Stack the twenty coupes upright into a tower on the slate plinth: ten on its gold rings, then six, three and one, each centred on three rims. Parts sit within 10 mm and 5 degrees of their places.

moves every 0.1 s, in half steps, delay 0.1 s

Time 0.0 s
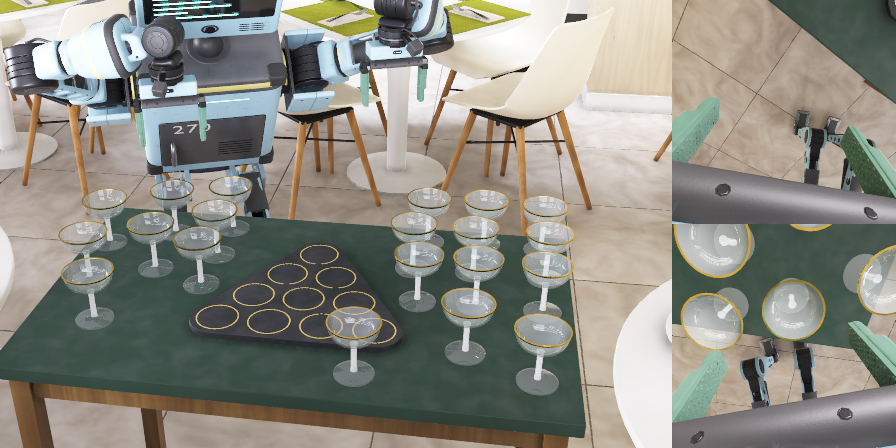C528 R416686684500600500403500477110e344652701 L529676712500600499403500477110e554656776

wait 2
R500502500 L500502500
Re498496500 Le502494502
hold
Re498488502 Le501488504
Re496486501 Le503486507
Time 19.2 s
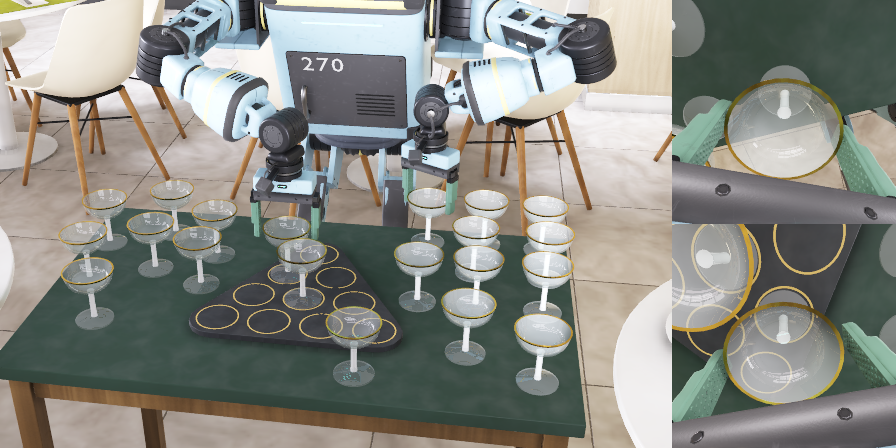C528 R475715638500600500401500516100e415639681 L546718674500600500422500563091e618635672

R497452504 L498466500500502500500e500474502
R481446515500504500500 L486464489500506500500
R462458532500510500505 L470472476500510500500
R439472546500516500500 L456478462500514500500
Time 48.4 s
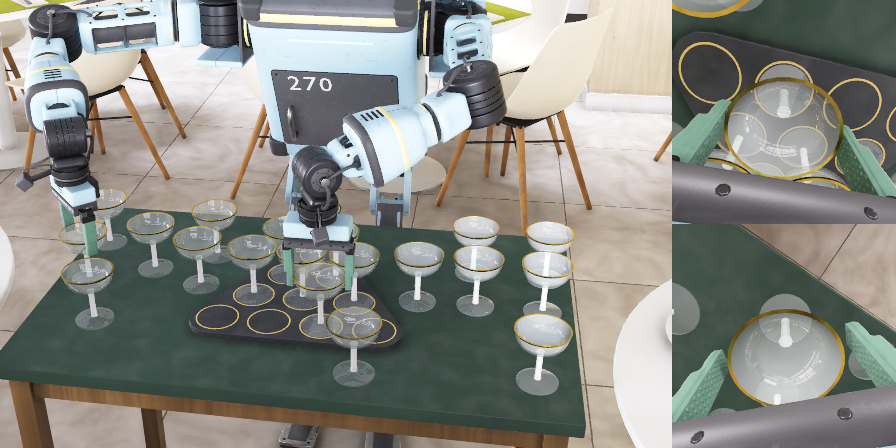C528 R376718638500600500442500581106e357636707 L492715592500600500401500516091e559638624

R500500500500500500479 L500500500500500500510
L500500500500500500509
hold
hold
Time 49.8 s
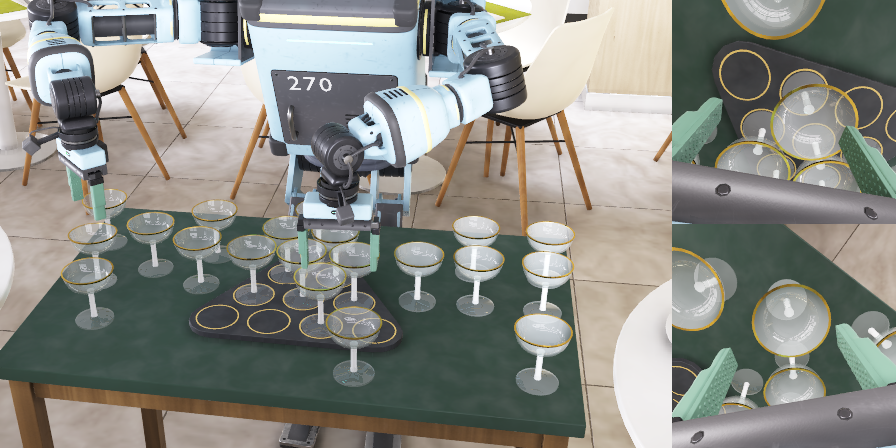C528 R386695632500600499439500579087e358629703 L502704588500600499400500509106e568631624

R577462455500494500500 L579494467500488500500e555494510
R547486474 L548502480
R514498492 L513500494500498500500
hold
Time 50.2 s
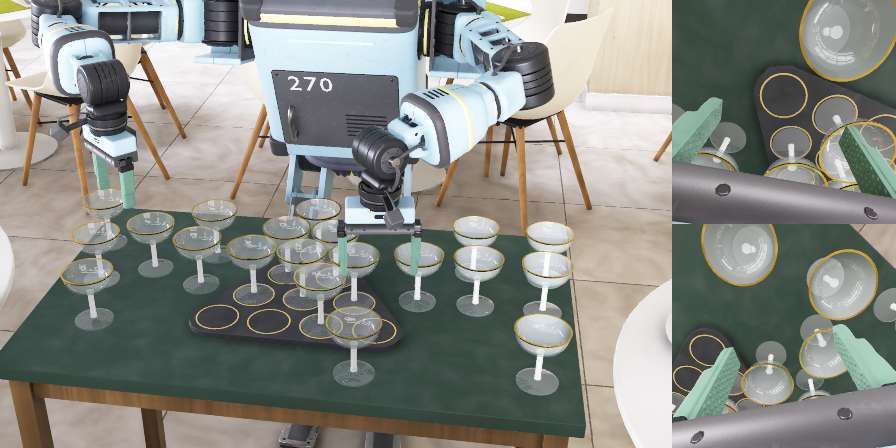C528 R400687624499600500436499576085e364625691 L518702582500600500400500501106e579630625

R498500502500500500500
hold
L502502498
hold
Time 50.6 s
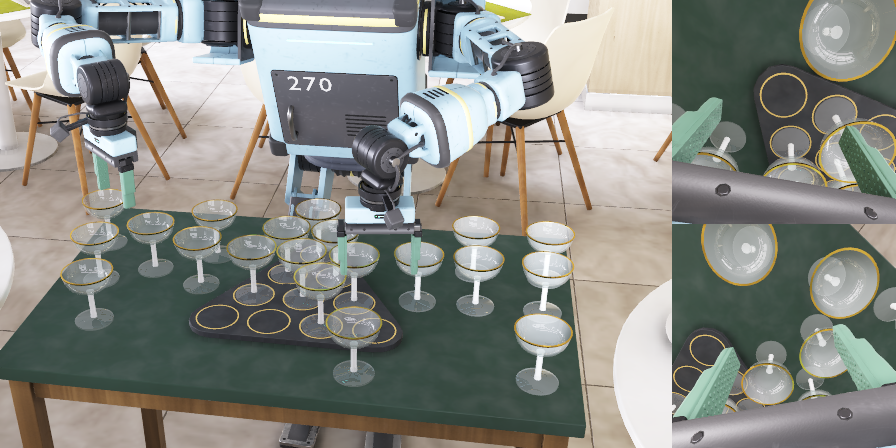C528 R400687624499600500436499577085e364625691 L517702582500600500400500500106e579630625

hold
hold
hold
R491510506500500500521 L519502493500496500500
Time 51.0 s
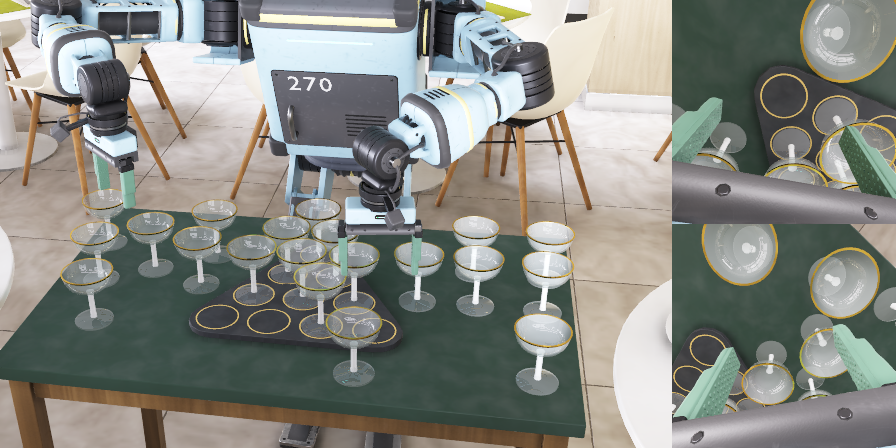C528 R400687624499600500436499577085e364625691 L517702582500600500400500500106e579630625

R481522513500498500500 L539504485500492500500
R474532520 L559504476500488500500
R468536523500498500500 L570506472500484500500
R465540526500496500500 L581508468500480500500e539502511
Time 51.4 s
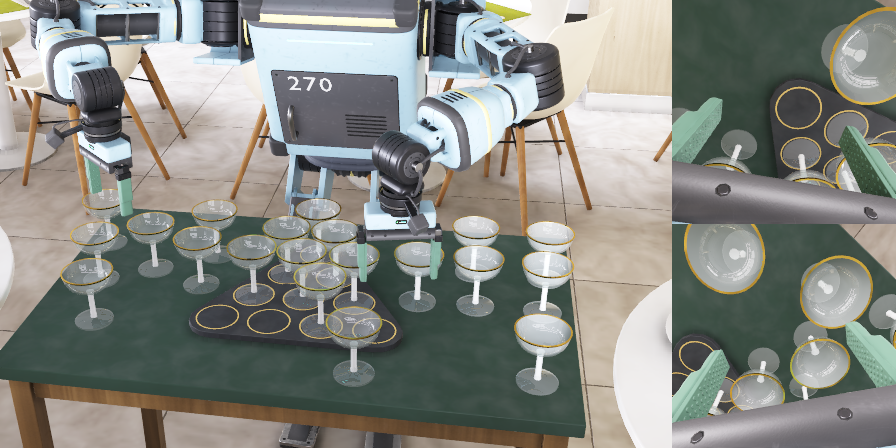C528 R396692627499600500435499576106e362627694 L527703578500600500400500493106e584631626

R463542528 L590508463500480500500e537502511
R461544527500498500500 L595506460500482500500e536506513
R463540526500496500500 L598508461500482500500e532510512
R468536523 L599508459500482500500e527510511
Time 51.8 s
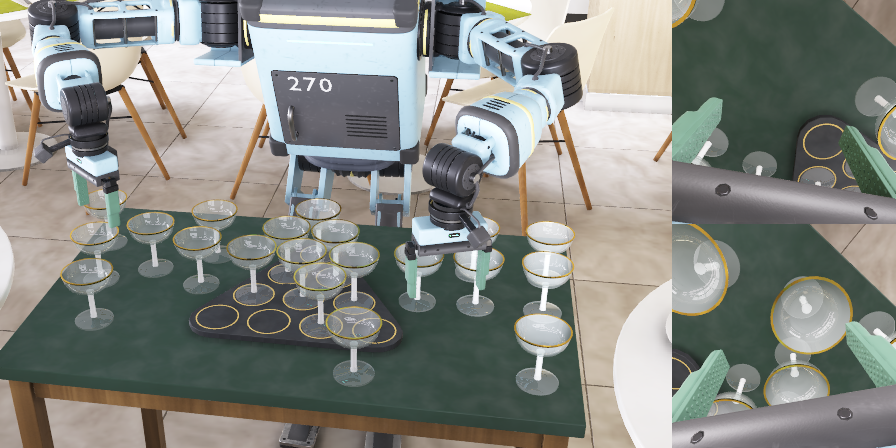C528 R387701633500600500433500574106e359631701 L547705570500600500402500479106e592632629

R474530520500498500500 L599508459500482500500e519512507
R481524515500498500500 L596510462500480500500e515514507
R488512508 L590506463500480500500e504510503
R493506503 L579508467500482500500e496510499
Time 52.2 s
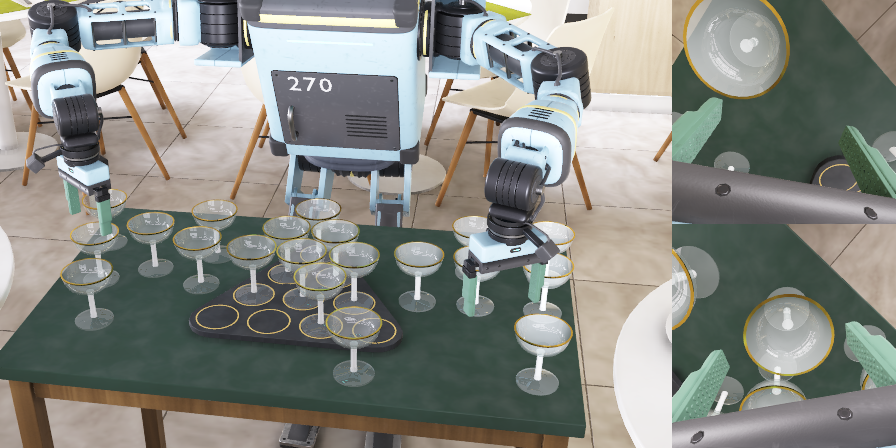C528 R382707637500600500432500573106e357633706 L569707561500600500406500465106e597635631

R498502500 L566506473498482500500
L546504482500486500500
L526502488500492498500
L511502494500496498500
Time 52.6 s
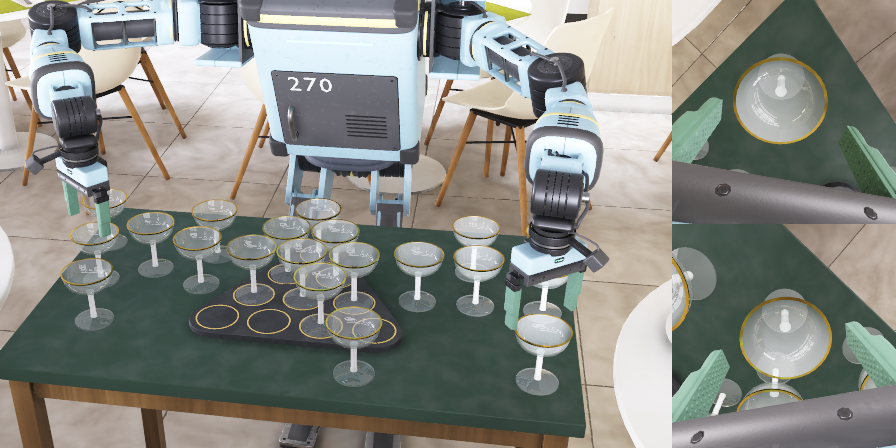C528 R382708637500600500432500573106e357633707 L582708556500600500411500454106e595638630

hold
hold
hold
R500516500
R502534500
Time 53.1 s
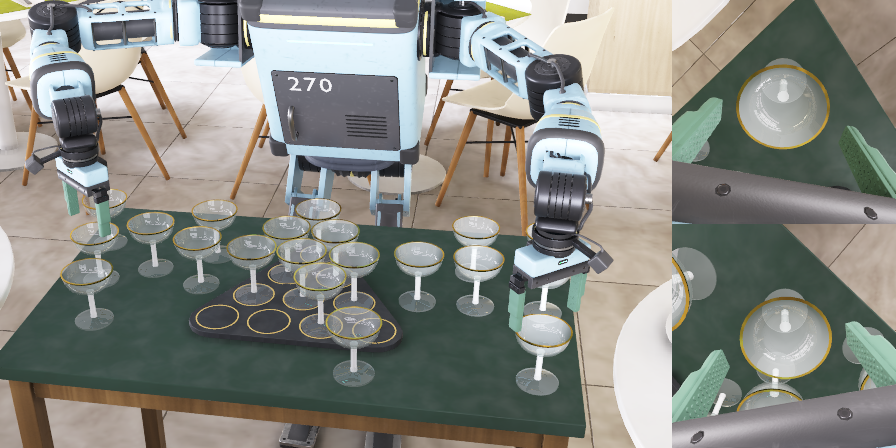C528 R382708637500600500432500573106e357633707 L583708555500600500412500453106e594638630

R502542500
R500540500
R500528500
R500516500
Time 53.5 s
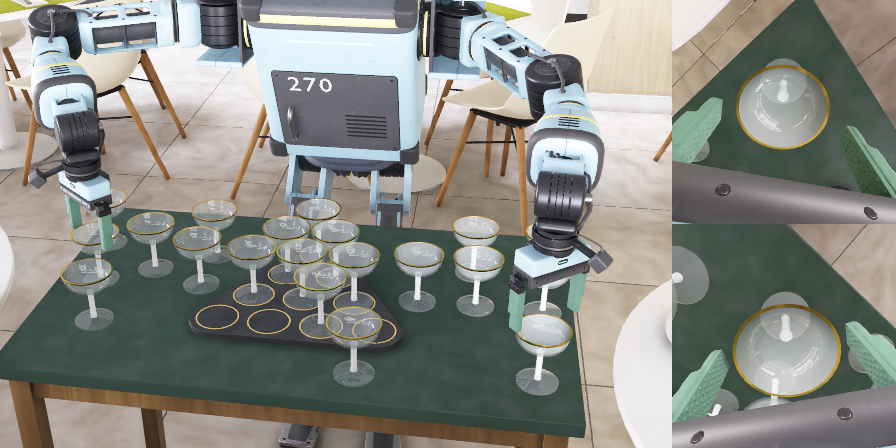C528 R382717637500600500432500573106e357636705 L583708555500600500412500453106e594638630

R500508500
hold
hold
R500498500500500498479
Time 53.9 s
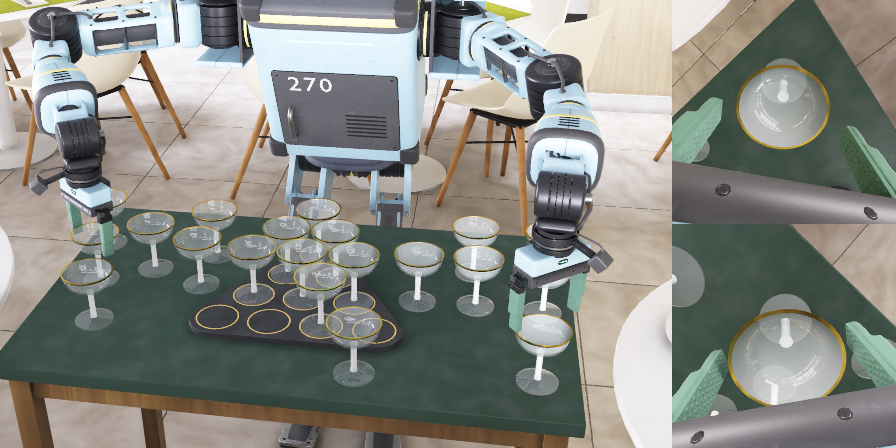C528 R382718637500600500432500573106e358637705 L583708555500600500412500453106e594638630

hold
hold
hold
hold
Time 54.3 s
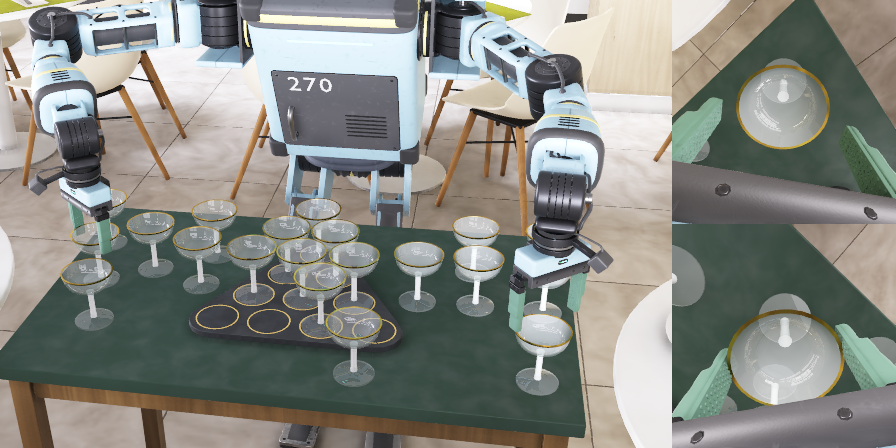C528 R382718637501600500432500573089e358636705 L583708555500600500412500453106e594638630

hold
R500476500
R500448498e499482508
R508426489e500474502
R518418481500498500500e501472492
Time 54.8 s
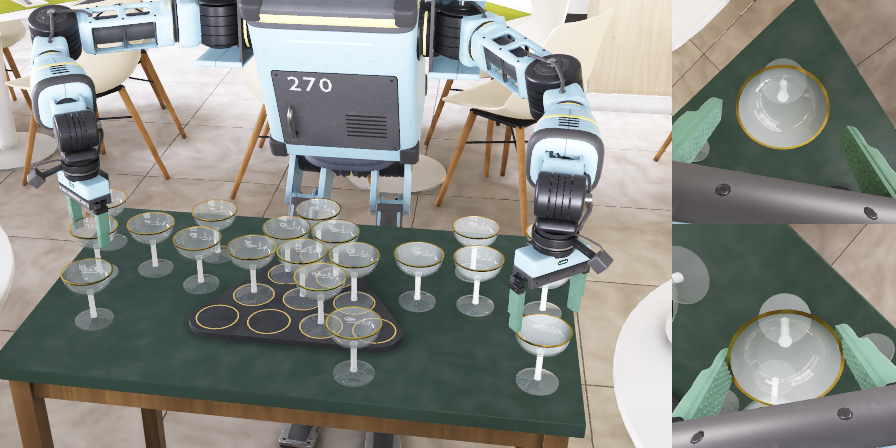C528 R382710637501600500432500573089e357633706 L582708555500600500412500453106e594637630

R529416473500496500500 L500504502500500500500
R541416465500496500500
R556428459500496500500 L500496498
R567444455
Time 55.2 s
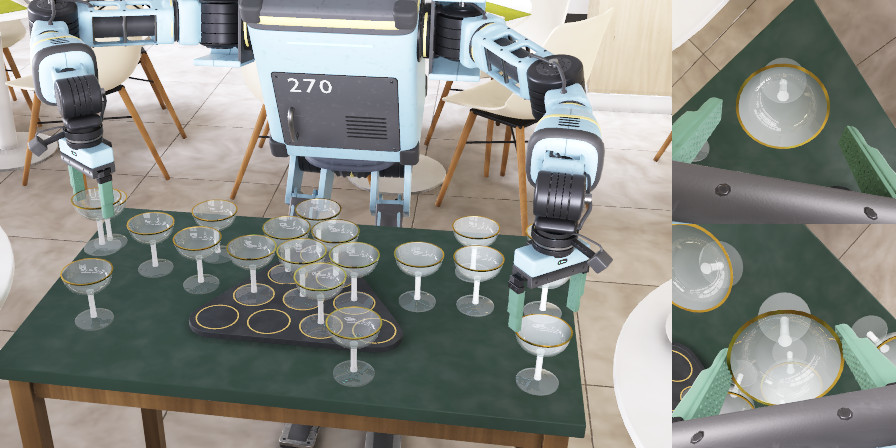C528 R390692630500600500430500571089e360628698 L582708556500600500412500453106e595638630

R578462449500498500500
R587478446500496500500
R589494445e549486421
R589504443498496500500e555488422
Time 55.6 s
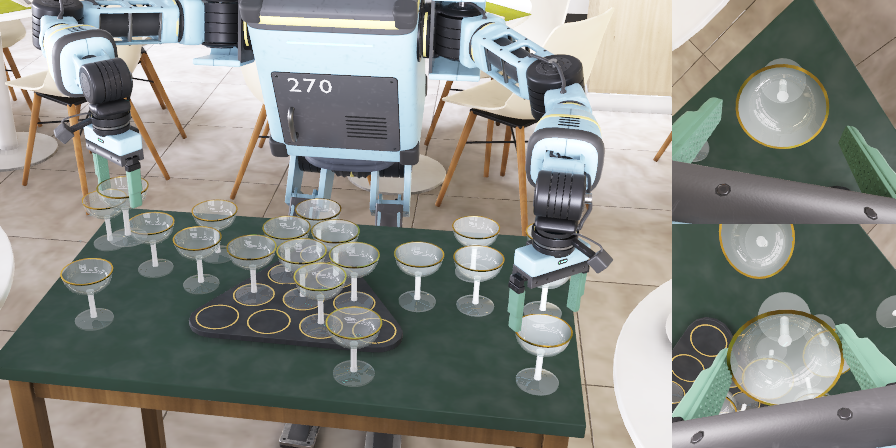C528 R405685620500600500428500570089e366625686 L582708555500600500412500453106e595638630

R591514443498496500500e560496423
R591524445500496500500e566504425
R589526445
R588530449500496500500
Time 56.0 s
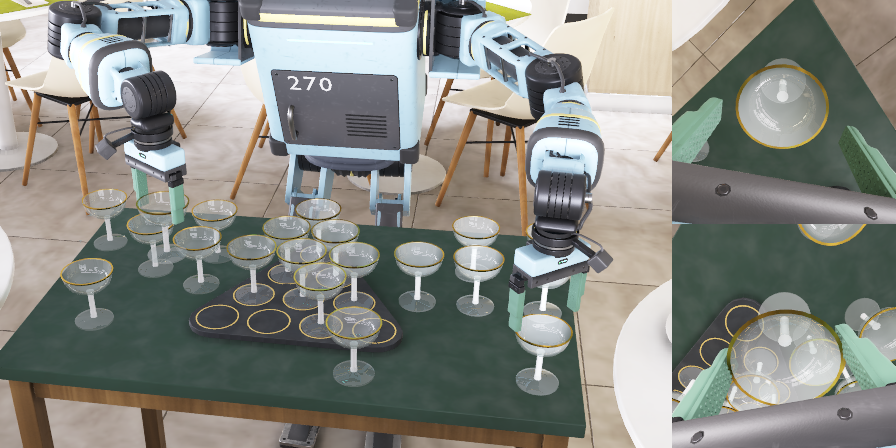C528 R425688608500600500426500568089e379623669 L582708555500600500412500453106e594638630

R588532449498496500500
R590538453498496500500
R589542457
R586546463500496500500
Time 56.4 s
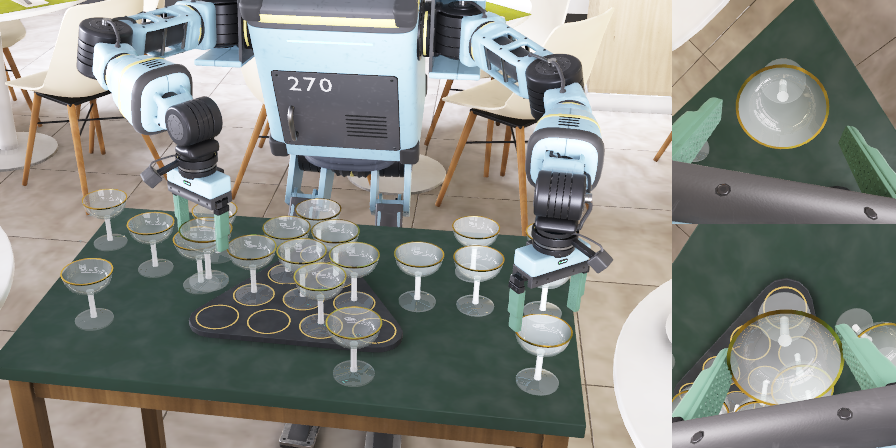C528 R444696596500600500425500566089e396628655 L582708555500600500412500453106e595638630

R578548475
R565544487498496500500
R542536501
R524526512
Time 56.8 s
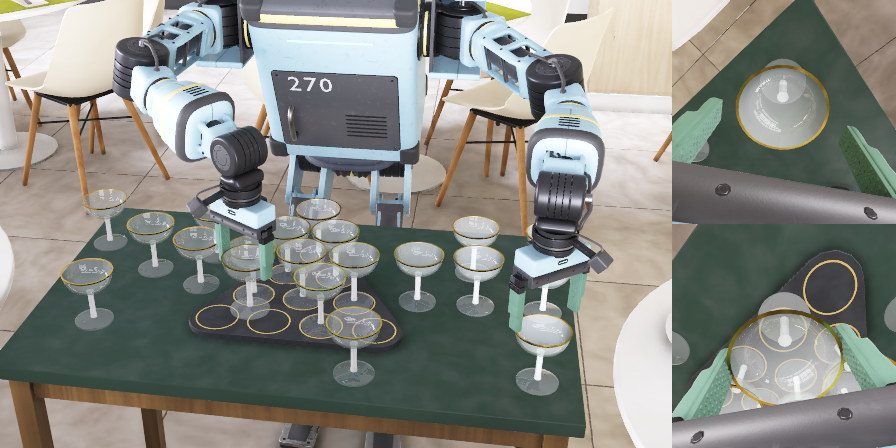C528 R461706591500600500423500564089e413635648 L583708555500600500412500453106e595638630

R510514510
R503502505
hold
hold
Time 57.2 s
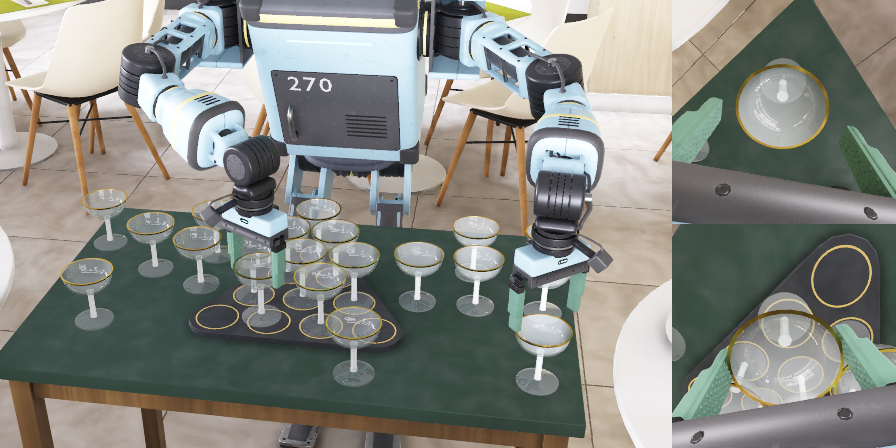C528 R465710592500600500423500563089e414637647 L582708555500600500412500453106e595638630

R505508507 L502516500
R510518514502500498500 L502534500
R512524514e507506497 L502542500
R508522510502500498500 L500538498
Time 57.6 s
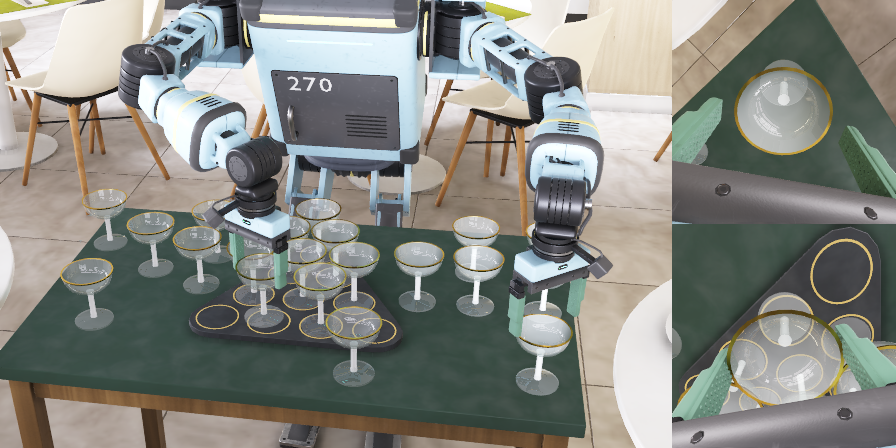C528 R466712594501600501423500563089e414638647 L583713556500600500412500453106e593641630

R503514505 L500530500
R500508502 L500518500
R500502500 L500508500
hold
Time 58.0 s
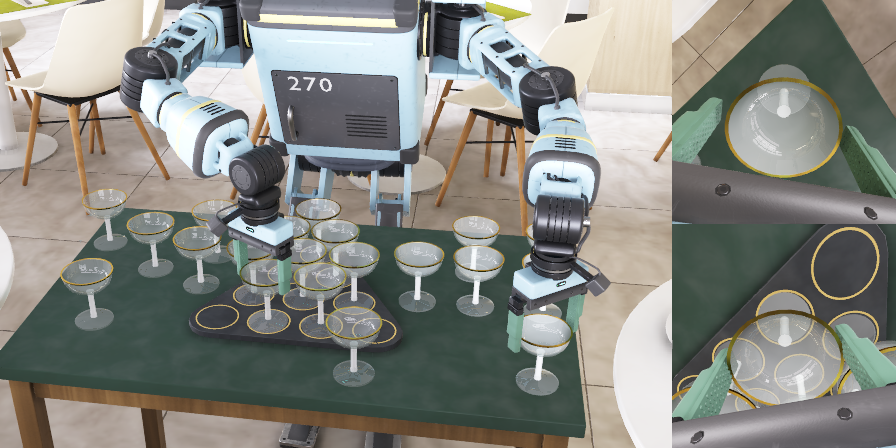C528 R467715595501600501423500563089e415639647 L583718555500600500412500453106e592644629

hold
R500502500500500500510 L500500500500500500479
R500502500500500500508
hold
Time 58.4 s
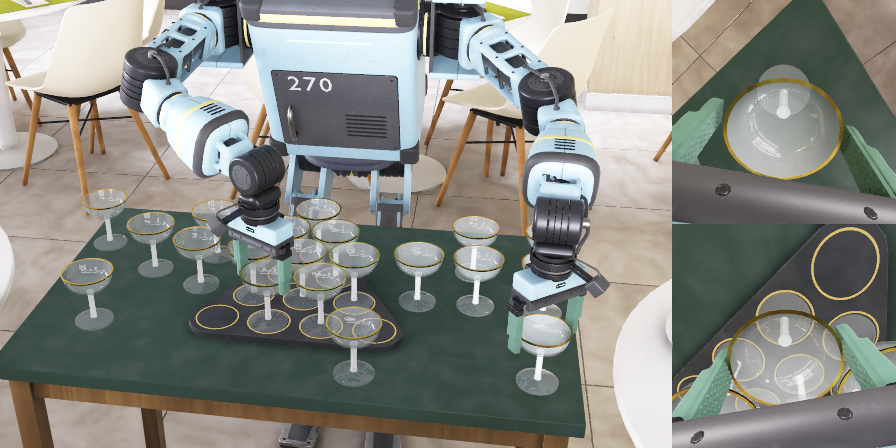C528 R467715595501600501423500563095e415639647 L583719556500600500412500453097e592644629

hold
hold
L500500500500500500495
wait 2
R500476500 L500482500
R496452499 L498466502
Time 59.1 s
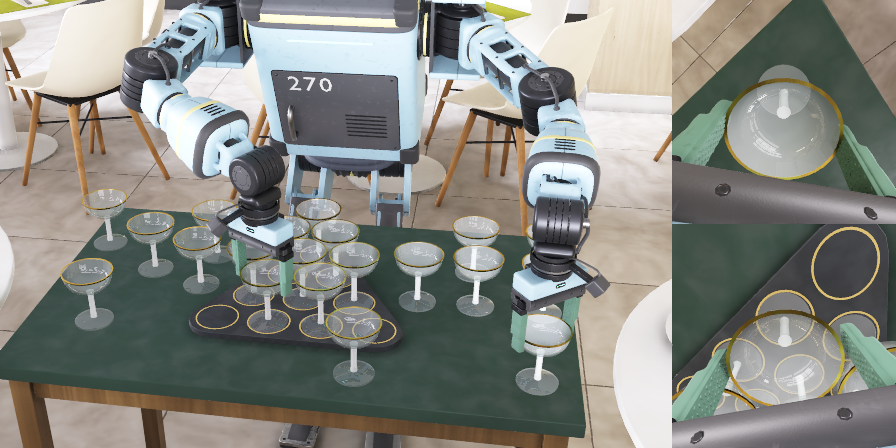C528 R467715595501600502423500563097e415639647 L583718556500600500412500453090e592644629

R471448501500502500500 L478460510498496500500
R442458506500504500509 L455468524500492500500
R415470507500508500500 L437474531500488500500e521470508
R401480509500510500500 L424482537500486500500e511472504
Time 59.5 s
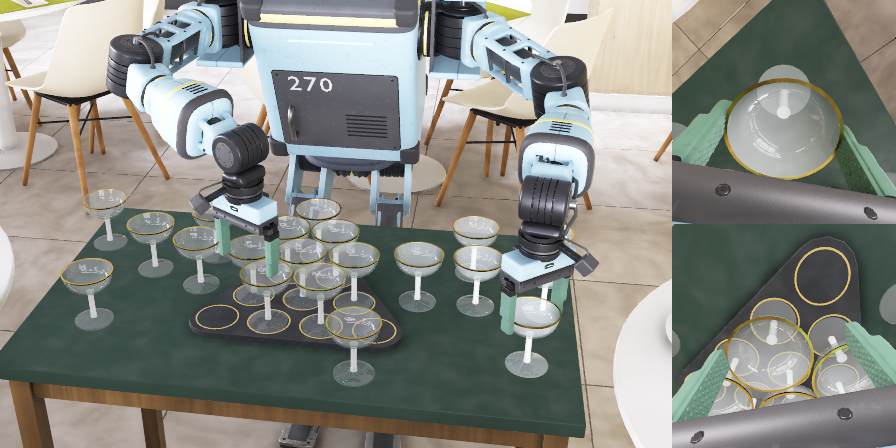C528 R458704596501600501424500565106e408634649 L576711559500600499414500449090e596639631

R394492512500510500500 L415486544502486500500e504482501
R392498511500508502500 L408490547502486500500e494484497
R392504511500508502500 L404494546500486500500
R392506511500510500500 L402496546500486500500
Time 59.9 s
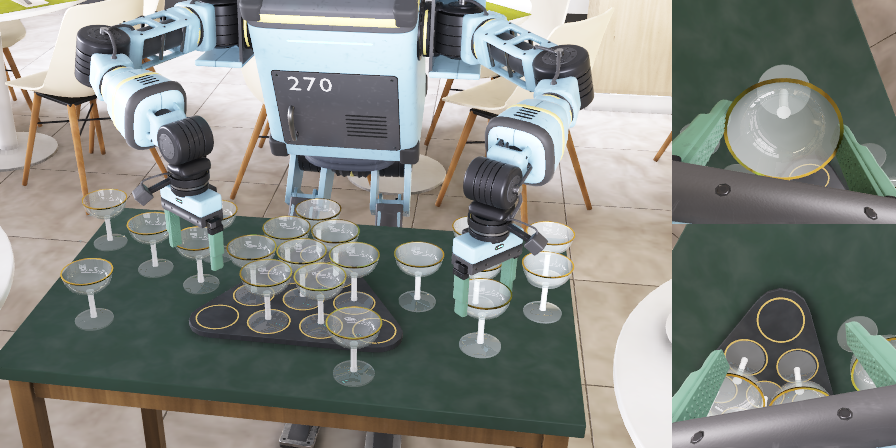C528 R435703598500600500429500570106e392631657 L557708568500600500420500440090e598634631

R392510511500510500500 L404500548500486500500
R392510511500510502500 L404500546500486500500e464490485
R392512511500510502500 L409502545500484500500
R394512512500510500500e463502538 L415504542500484500500
